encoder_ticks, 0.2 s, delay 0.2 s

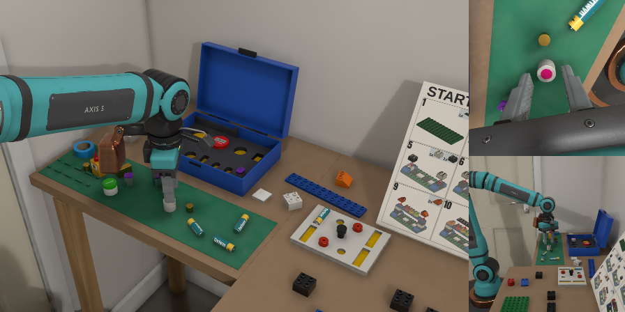R joints 2 -16 128 0 68 -122, 471 -16 836, 0 -1 -100, -86 -51 0, 37. Camera -195 -624 1582, 67 45 -59, 56 -83 0
2070,1871,3501,2042,2820,655,37

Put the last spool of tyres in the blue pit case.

2063,1869,3502,2049,2821,658,37
